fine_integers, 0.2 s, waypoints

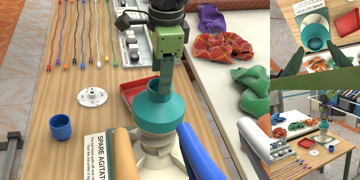R 840 -120 271, 1 0 -100, 51 86 0, 71. Camera 480 -495 665, 47 61 -64, 79 -61 1
83962,-11966,27106,8208,30275,30,7114

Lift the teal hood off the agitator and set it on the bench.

83881,-11904,25706,8208,30273,32,7114
